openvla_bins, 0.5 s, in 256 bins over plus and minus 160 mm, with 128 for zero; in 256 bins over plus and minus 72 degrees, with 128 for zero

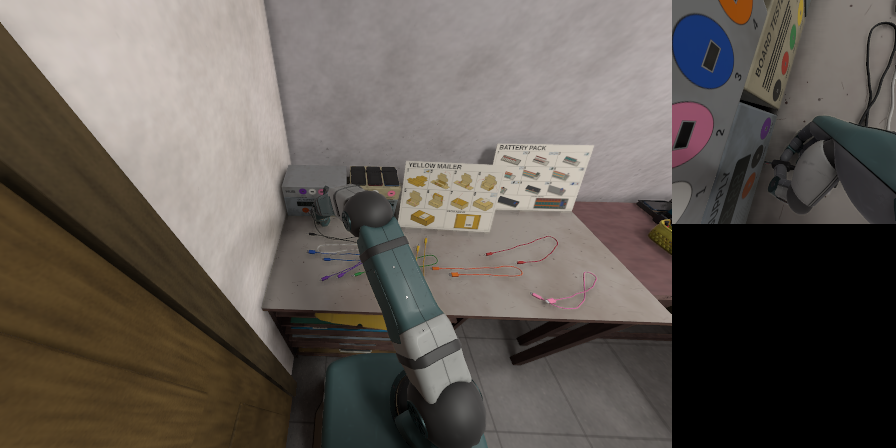R -106 -33 1014, -66 -10 75, 58 57 59, 0, tips 19 35 107, 19 56 109, 6 45 63. Base. Camera 757, 0 -68 -74

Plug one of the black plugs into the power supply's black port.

130 127 128 132 129 138 0 128 128 128 128 128 128 128 128 128 128 128 128
